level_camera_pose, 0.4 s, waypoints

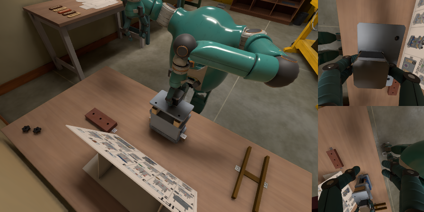R -88 344 730, 1 100 0, 73 0 68, 50, tips 0 -34 145, 12 33 147, -12 33 147. L 92 473 455, -1 100 -1, -57 -1 -82, 48, tips 0 32 145, 12 -33 146, -12 -33 146. Base. Camera 682, 4 75 66, 100 -6 0
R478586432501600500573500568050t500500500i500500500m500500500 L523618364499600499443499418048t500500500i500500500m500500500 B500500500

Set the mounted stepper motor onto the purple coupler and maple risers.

R478586432501600500573500568049 L523619364499600499443499418033t500467487i500528492m500528492
